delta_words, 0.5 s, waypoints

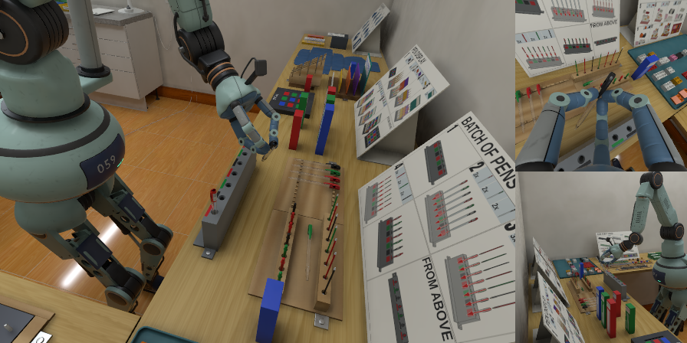R 36 295 450, 57 57 -60, -82 29 -49, 5, tips 0 -13 145, 7 6 144, -7 6 144. Base. Camera 1270, 4 62 78, 100 -6 0

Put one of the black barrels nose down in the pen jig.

R left 78 up 2 near 30 tipnear 33 cw 14 tipright 1 close 5t500506498i498497498m502497498
